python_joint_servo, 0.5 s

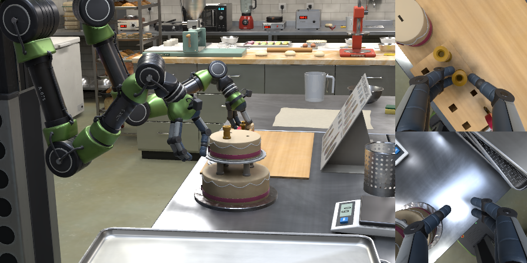R joints 6 8 133 23 -100 129, 519 -250 210, 26 -22 -94, -65 -76 0, 36, tips 0 -27 145, 12 26 147, -12 26 146. L joints 36 12 102 33 -88 101, 538 496 80, 19 27 -94, 74 -67 -4, 25, tips 0 22 146, 12 -20 147, -12 -21 147. Torso joints 646. Base. Camera 849 -1681 656, -21 94 -26, 98 21 -2
right.servo_j([0.105, 0.132, 2.316, 0.403, -1.754, 2.257])
right.gripper.move(0.036)
right.move_thumb(0.000, -0.027, 0.145)
right.move_index(0.012, 0.026, 0.147)
right.move_middle(-0.012, 0.026, 0.146)
left.servo_j([0.626, 0.217, 1.774, 0.575, -1.533, 1.770])
left.gripper.move(0.025)
left.move_thumb(0.000, 0.022, 0.146)
left.move_index(0.012, -0.020, 0.147)
left.move_middle(-0.012, -0.021, 0.147)
torso.move(0.646)
base.move(0.000, 0.000, 0.000)

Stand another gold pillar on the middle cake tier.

right.gripper.move(0.037)
right.move_middle(-0.012, 0.026, 0.147)
left.gripper.move(0.006)
left.move_thumb(0.000, 0.011, 0.146)
left.move_index(0.012, -0.010, 0.147)
left.move_middle(-0.012, -0.011, 0.147)
